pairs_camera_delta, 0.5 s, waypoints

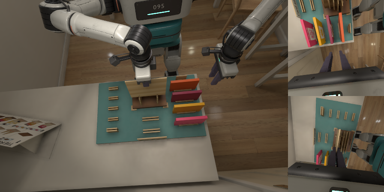R 8 -55 678, 9 37 92, -6 -92 38, 4. L 312 -77 732, 8 38 92, -6 -92 38, 29. Base. Camera 888, -8 -37 -93

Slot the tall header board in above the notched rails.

R: position x=+1 y=+4 z=+11 rotation rx=+0.7 ry=+0.2 rz=-0.1 grip=-4 | L: position x=+0 y=+0 z=+0 | base forward=+0 left=+0 turn_left=+0.0
